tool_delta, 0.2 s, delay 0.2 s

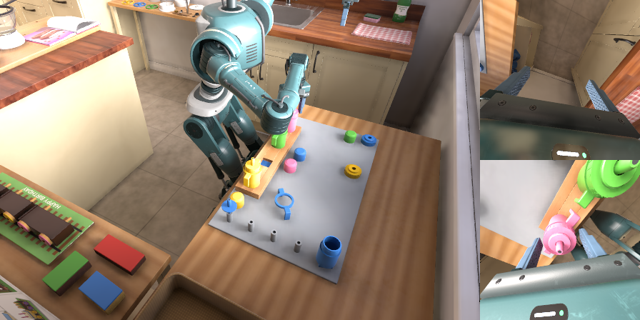R 209 671 1019, -1 100 0, -95 -1 -32, 72. L 484 450 1458, 0 100 0, 32 0 95, 110. Base. Camera 791, 0 68 74, 100 0 0

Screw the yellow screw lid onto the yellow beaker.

R501500489500500500500 L500500500 B500500500
